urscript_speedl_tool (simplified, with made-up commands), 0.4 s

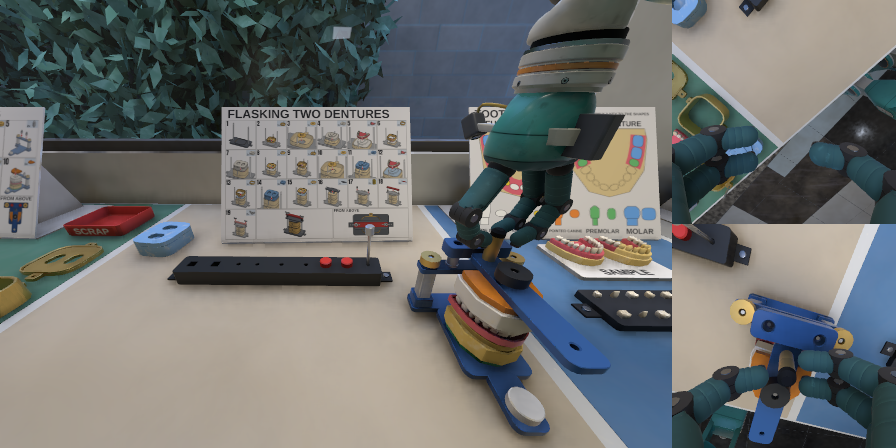R 178 138 213, 0 100 0, 94 0 33, 22, tips 0 -21 129, 12 19 131, -12 19 131. L -356 30 129, 1 100 0, 67 -1 -74, 39, tips 0 28 129, 12 -28 130, -12 -28 130. Base. Head 0 28. Camera 1069, 0 47 88, 100 0 0

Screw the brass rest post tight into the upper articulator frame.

right: speedl(in_tool([-0.002, 0.003, 0.000, 0.00, 0.00, -2.14]), a=5)
right: rq_move(208)
right: set_thumb([0.000, 0.000, 0.000])
right: set_index([0.000, 0.000, 0.000])
right: set_middle([0.000, 0.000, 0.000])
left: speedl(in_tool([0.000, 0.000, 0.000, 0.00, 0.00, 0.00]), a=5)
left: rq_move(176)
left: set_thumb([0.000, 0.000, 0.000])
left: set_index([0.000, 0.000, 0.000])
left: set_middle([0.000, 0.000, 0.000])
set_base([0.000, 0.000, 0.000])
set_head([0.00, 0.00])
